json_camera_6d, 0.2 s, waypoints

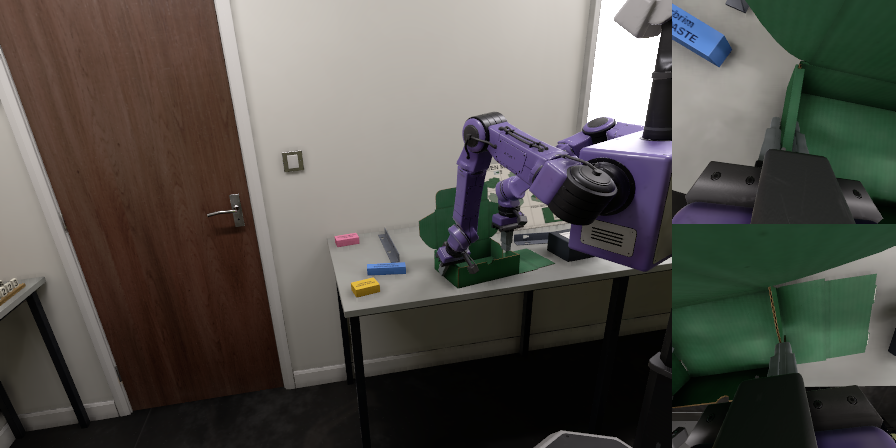R 601 79 1397, 8 93 36, 96 -18 23, 0. L 380 162 1378, -6 63 77, 96 -19 22, 13. Base. Camera 695, -10 -93 -35
{"right": {"position": [0.601, 0.079, 1.397], "rotation": [-0.276, -0.326, 0.904, 0.957, -0.176, 0.229], "gripper": 0.000}, "left": {"position": [0.380, 0.162, 1.378], "rotation": [-0.286, -0.754, 0.591, 0.956, -0.188, 0.223], "gripper": 0.013}, "base": [0.000, 0.000, 0.000]}

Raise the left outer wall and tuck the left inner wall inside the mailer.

{"right": {"position": [0.602, 0.093, 1.403], "rotation": [-0.276, -0.322, 0.906, 0.956, -0.185, 0.225], "gripper": 0.000}, "left": {"position": [0.382, 0.178, 1.388], "rotation": [-0.287, -0.770, 0.569, 0.955, -0.186, 0.230], "gripper": 0.023}, "base": [0.000, 0.000, 0.000]}
